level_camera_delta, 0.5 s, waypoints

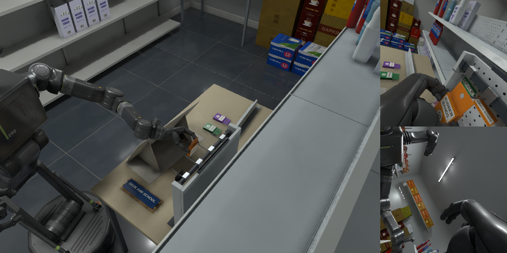R -509 785 444, 64 35 69, -19 -79 58, 63, tips 15 8 124, 24 86 125, 7 86 125, -10 40 66, -22 39 59. L 7 1003 864, 70 47 -53, -61 1 -79, 45, tips 16 -15 125, 24 -75 126, 7 -75 125, -10 -43 55, -22 -42 51. Base. Camera 1279, 0 71 70, 100 0 0

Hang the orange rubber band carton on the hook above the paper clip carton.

R500500500500500500501t500500500i500500500m500500500r500500500l501500499 L521503483500500501486t501488499i499507499m500505499r500501500l501500500 B500500500
